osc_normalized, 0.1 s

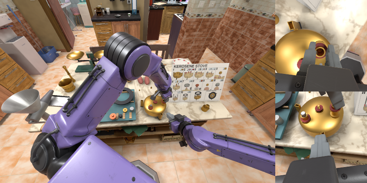R 451 25 163, 53 63 -57, 77 -64 0, 0. L 578 90 136, 25 -18 -95, -57 -82 0, 23. Base. Head 31 49. Camera 117 40 701, 56 34 -75, 51 -86 0

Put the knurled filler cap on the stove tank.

[0.000, 0.000, 0.000, 0.000, 0.000, 0.000, 1.00, 0.000, 0.002, 0.005, 0.000, 0.000, 0.000, 0.37, 0.000, 0.000, 0.000, 0.000, 0.000]
